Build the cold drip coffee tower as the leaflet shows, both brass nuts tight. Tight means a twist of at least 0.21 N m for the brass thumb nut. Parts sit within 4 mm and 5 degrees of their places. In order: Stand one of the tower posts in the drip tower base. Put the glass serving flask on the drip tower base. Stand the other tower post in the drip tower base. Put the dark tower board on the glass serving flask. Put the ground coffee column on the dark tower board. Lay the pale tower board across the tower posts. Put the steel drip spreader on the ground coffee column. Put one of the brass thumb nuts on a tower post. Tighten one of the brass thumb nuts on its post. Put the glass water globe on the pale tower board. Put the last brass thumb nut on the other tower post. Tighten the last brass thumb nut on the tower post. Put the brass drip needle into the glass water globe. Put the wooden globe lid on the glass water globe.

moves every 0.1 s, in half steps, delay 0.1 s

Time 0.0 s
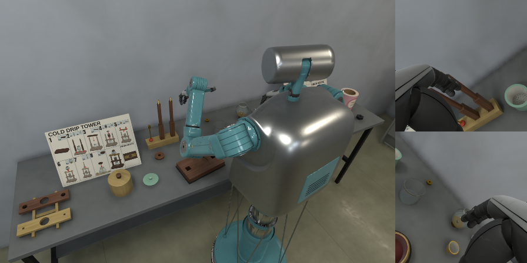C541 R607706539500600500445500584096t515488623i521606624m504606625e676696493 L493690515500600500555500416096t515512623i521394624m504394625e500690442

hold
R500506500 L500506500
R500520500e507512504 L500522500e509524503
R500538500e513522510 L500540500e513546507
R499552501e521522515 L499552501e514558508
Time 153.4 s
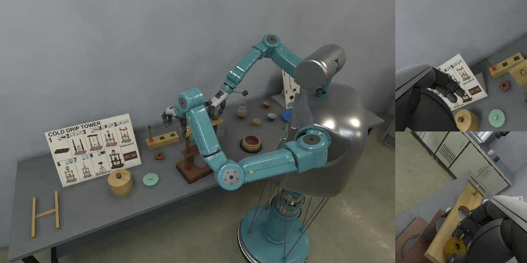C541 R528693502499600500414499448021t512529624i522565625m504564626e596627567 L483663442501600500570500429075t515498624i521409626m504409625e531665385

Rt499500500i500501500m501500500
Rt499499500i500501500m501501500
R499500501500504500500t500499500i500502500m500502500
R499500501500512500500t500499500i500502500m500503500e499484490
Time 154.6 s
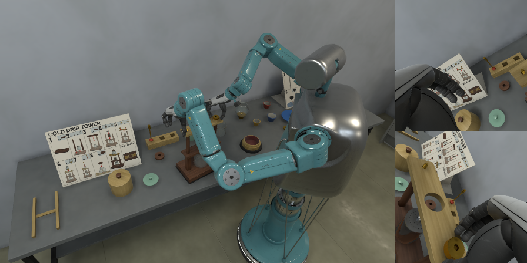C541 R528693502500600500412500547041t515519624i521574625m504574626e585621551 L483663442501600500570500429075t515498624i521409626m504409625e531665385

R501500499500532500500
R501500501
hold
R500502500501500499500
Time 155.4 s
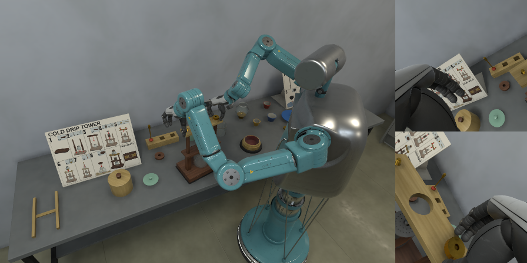C541 R528693502500600500419500559040t515519624i521574625m504574626e584621547 L483663442501600500570500429075t515498624i521409626m504409625e531665385

R501500501i500495500m500494500
Rt500505500i500495500m500495500
Rt500504500i500495500m500495500
Rt500504500i500495500m500495500
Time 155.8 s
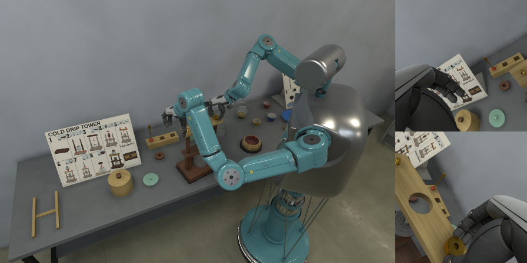C541 R528693502500600500419500559026t515526625i521567626m504566625e584621547 L483663442501600500570500429075t515498624i521409626m504409625e531665385

Rt500499500i500500499m500495500
Rt500508498i500495499m500498499
Rt502521494i499488497m500496498
Rt503528490i499483494m500493496
R500500500500504500500t502523493i499485495m500494497
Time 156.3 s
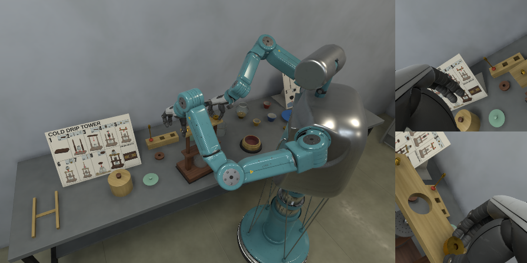C541 R528693502500600500419500559022t515528624i521566626m504564625e584621547 L483663442501600500570500429075t515498624i521409626m504409625e531665385

R500500500500518500500t502523493i500484495m500493497
R499500499500536500500t503523492
R499500499500554500500t504524492i499483495
R500500500500564500500t505524492m501493498e478504451
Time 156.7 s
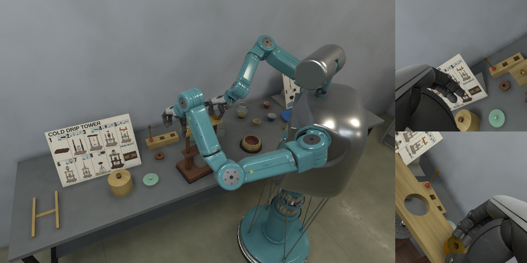C541 R528693502500600500431500572021t512529624i522565625m504563625e581622542 L483663442501600500570500429075t515498624i521409626m504409625e531665385

R500500500500570500500t508527491i498482494m501492497
R500500500500562500500t509530488i498480492m501490496
R500500500500536500500t510531488
Rt510531488
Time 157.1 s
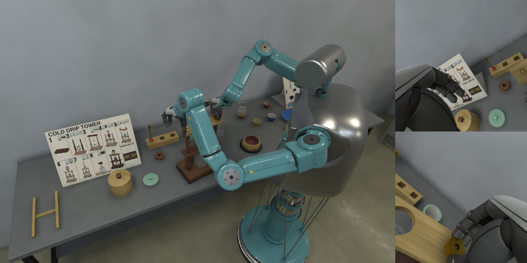C541 R528693502500600500469500595021t511528624i522563625m504564625e577623533 L483663441501600500570500429075t515498624i521409626m504409625e531665385

Rt511531488
R500500500500502500500
R500500500
Rt512531487i498482493
